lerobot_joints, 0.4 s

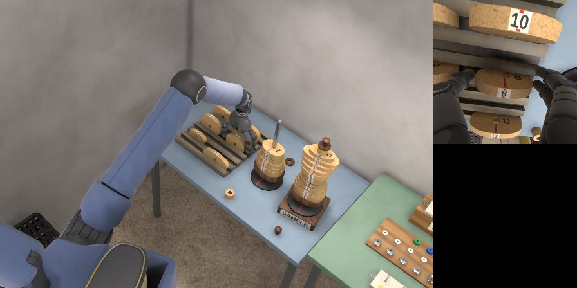R joints 27 124 -123 73 1 46 -87, -208 -1110 56, 0 -1 -100, -94 35 0, 124, tips 0 -74 177, 15 73 178, -15 73 178. Torso joints 501. Base. Camera -445 397 1645, 15 -67 -73, -96 -29 7
{"j1.pos": 27.4, "j2.pos": 124.2, "j3.pos": -122.8, "j4.pos": 72.9, "j5.pos": 1.0, "j6.pos": 46.2, "j7.pos": -86.7, "grip.pos": 81, "thumb_x.pos": 0.0, "thumb_y.pos": -74.0, "thumb_z.pos": 176.5, "index_x.pos": 15.2, "index_y.pos": 72.8, "index_z.pos": 178.4, "middle_x.pos": -15.2, "middle_y.pos": 72.5, "middle_z.pos": 178.1, "t1.pos": 500.7, "forward.pos": 0.0, "left.pos": 0.0, "turn_left.pos": 0.0}

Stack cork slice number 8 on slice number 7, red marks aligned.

{"j1.pos": 27.4, "j2.pos": 124.2, "j3.pos": -122.8, "j4.pos": 72.9, "j5.pos": 1.0, "j6.pos": 46.2, "j7.pos": -86.7, "grip.pos": 65, "thumb_x.pos": 0.0, "thumb_y.pos": -59.6, "thumb_z.pos": 177.9, "index_x.pos": 15.2, "index_y.pos": 72.1, "index_z.pos": 178.4, "middle_x.pos": -15.2, "middle_y.pos": 51.0, "middle_z.pos": 180.5, "t1.pos": 500.7, "forward.pos": 0.0, "left.pos": 0.0, "turn_left.pos": 0.0}
